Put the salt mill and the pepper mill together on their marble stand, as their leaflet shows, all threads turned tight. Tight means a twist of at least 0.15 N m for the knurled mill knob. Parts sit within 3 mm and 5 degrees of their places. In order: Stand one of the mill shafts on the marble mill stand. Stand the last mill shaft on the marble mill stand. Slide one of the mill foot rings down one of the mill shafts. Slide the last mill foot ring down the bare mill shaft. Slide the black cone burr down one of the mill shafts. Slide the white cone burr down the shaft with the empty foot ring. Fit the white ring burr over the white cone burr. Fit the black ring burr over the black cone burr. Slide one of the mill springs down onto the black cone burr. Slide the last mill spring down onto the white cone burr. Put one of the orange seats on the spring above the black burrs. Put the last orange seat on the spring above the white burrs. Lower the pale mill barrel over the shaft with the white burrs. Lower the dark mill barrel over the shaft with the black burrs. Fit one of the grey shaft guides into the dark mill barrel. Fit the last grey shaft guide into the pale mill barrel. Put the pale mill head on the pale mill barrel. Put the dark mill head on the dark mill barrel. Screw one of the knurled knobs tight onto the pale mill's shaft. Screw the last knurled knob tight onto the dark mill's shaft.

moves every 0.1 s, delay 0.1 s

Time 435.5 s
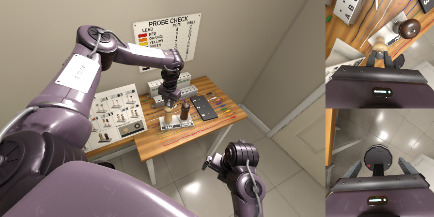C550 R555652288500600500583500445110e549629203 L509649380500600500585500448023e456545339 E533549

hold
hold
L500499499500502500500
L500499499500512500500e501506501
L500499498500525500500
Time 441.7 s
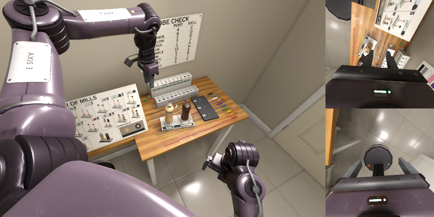C550 R555652288499600500583500445110e546629204 L483613384499600500444499583037e428531332 E533549

B479534537
B474541544
B470546550
B468549555
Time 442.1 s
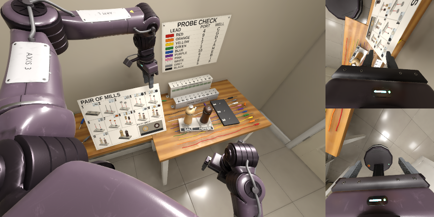C550 R555652288500600500583500445110e546629204 L483613384499600500444500583037e426531330 E533549

B466551558
B465553559
B465553558
B466551556
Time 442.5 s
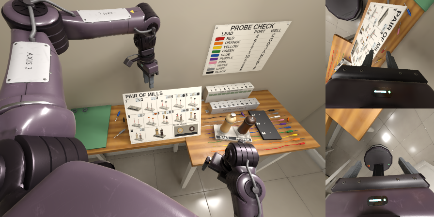C550 R555652288500600500583500445110e546629204 L484613384500600500444500583037e426531330 E533549

B469548553
B472543548
B476537542
B480531534
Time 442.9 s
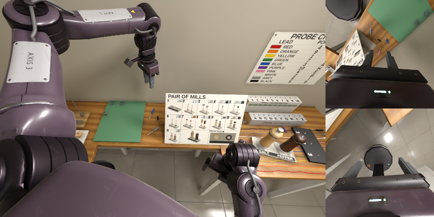C550 R557652288500600500583499445110e549629203 L485613384500600500444500583037e431531331 E533549

B486523525
B491514515
B497505506
hold
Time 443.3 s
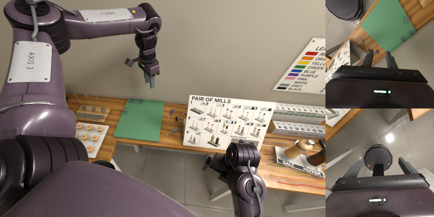C550 R557652288500600500583499445110e552629203 L485613384500600500444500583037e436531332 E533549

hold
hold
hold
hold
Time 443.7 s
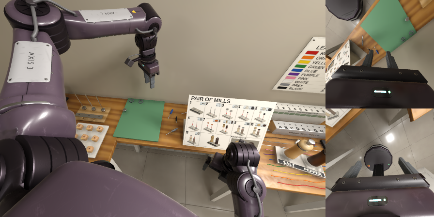C550 R555652288500600500583500445110e549629203 L484613384499600500444500583037e432531332 E533549

hold
hold
hold
hold
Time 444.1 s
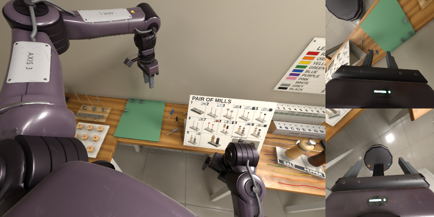C550 R556652288500600500583500445110e550629203 L484613384500600500444500583037e433531332 E533549

L495505500
L488512502500499500500
L480523505500498500500
L475532508500498500500
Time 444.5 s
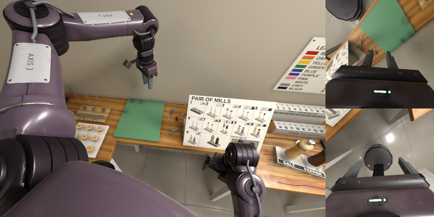C550 R555652288500600500583500445110e549629203 L481617385500600500443500582037e431534332 E533549

L470537510500497500500
L469539511501497500500
L468540511501497500500
L467540511501497500500e495526502
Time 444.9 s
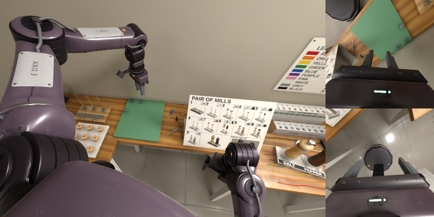C550 R556652288500600500583500445110e550629203 L467635390499600500440500580037e427542333 E533549

L468540511501497499500e497528502
L467541511500497500500e503528504
L468540511500497500500
L469539511501497500500
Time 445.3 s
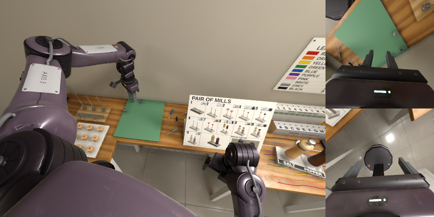C550 R556652288500600500583500445110e550629203 L453653396500600499436500577037e428554334 E533549

L470536511501497500500
L473533509501498500500
L479525506501498500500
L485517504
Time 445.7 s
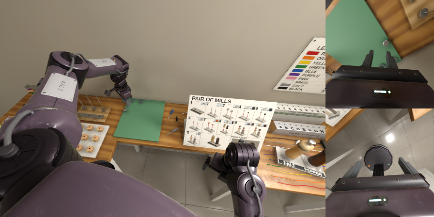C550 R556652288500600500583500445110e550629203 L440670401500600500433500574037e433564335 E533549

L492510502
L496505499
L498500499
hold
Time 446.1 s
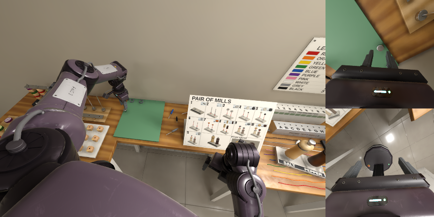C550 R556652288500600500583500445110e550629203 L436674403500600500433500574037e436567335 E533549

hold
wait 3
L500499497500499500500
L500498497
hold
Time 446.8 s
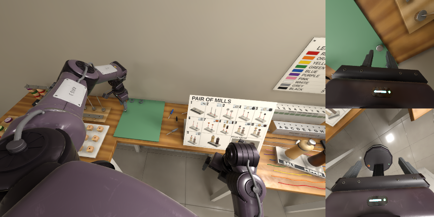C550 R556652288500600500583500445110e550629203 L436674403500600500432500573037e436567335 E533549

L500498497
hold
hold
hold
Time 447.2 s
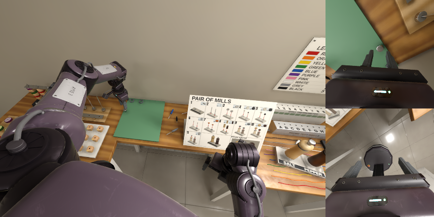C550 R556652288500600500583500445110e550629203 L436674403500600500432500573037e436567335 E533549

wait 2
L500504498
L500510498
L501516498
L500520498
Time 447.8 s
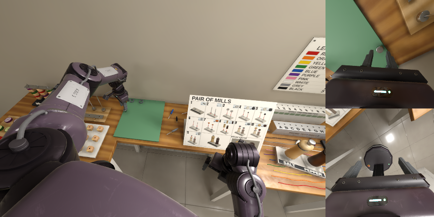C550 R556652288500600500583500445110e550629203 L436679403500600500432500573037e439571335 E533549

L500518498
L501513498501500500478
L501507497
L500503497
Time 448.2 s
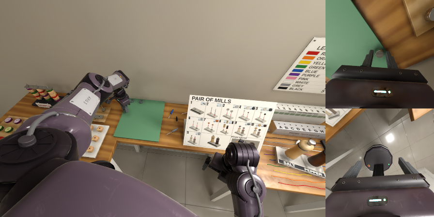C550 R556652288500600500583500445110e550629203 L436685403500600500432500573037e444579334 E533549

L500500497
hold
hold
hold
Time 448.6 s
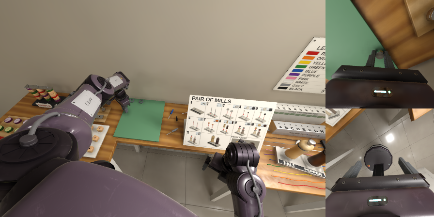C550 R556652288500600500583500445110e550629203 L436686403500600500432500573024e445579334 E533549

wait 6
L500490496
L501482496
L505473495
L512467493499499500500
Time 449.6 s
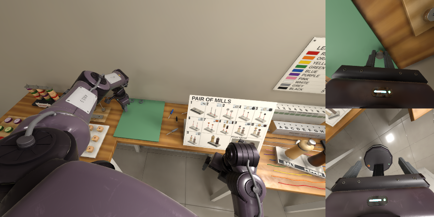C550 R556652288500600500583500445110e550629203 L437681403500600501432499573024e438572335 E533549

L524465491499497500500
L534465489500496500500e489472502
L538464488500496500500e493476502
L539464487499495500500e498483501
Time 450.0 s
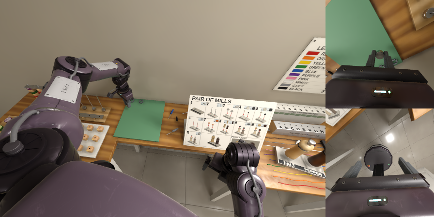C550 R556652288500600500583500445110e550629203 L448666400500600501429499570024e431559335 E533549

L539465487499495500500e502487501
L538465488500496500500e504486502
L539464488500496500500
L539464488500495500500
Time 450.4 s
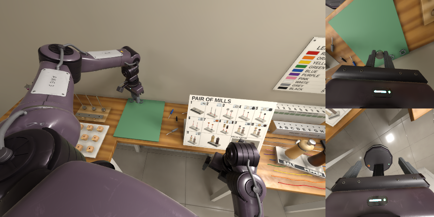C550 R556652288500600500583500445110e550629203 L465651395500600501424499565024e431552335 E533549

L539464488500495500500
L539465488500496500500e520481505
L539465488499496500500e522476504
L539464488500495499500e525477504
